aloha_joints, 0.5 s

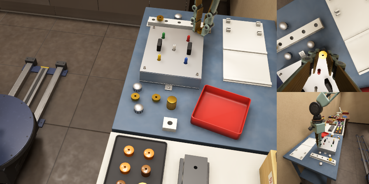R joints -10 62 70 0 48 136, 988 175 79, 0 0 -100, 82 -57 0, 25. Torso joints 227. Camera 916 -806 782, -10 66 -74, 99 17 1
[-0.182, 1.079, 1.224, -0.005, 0.837, 2.369, 0.14, 0.227]

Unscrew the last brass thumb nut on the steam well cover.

[-0.181, 1.077, 1.227, -0.003, 0.834, 1.559, 0.08, 0.227]
